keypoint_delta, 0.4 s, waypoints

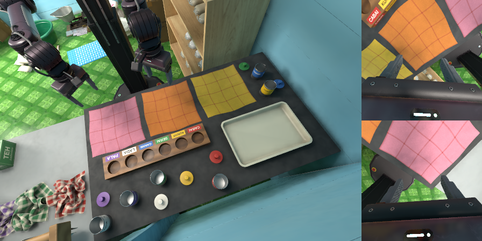R -426 523 369, 0 100 0, -49 0 -87, 80. L -121 484 409, 0 100 0, -89 0 45, 80. Base. Camera 693, -7 91 42, 100 8 0

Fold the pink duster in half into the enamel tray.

R489504476471500505529501498 L457506482519498517478500483
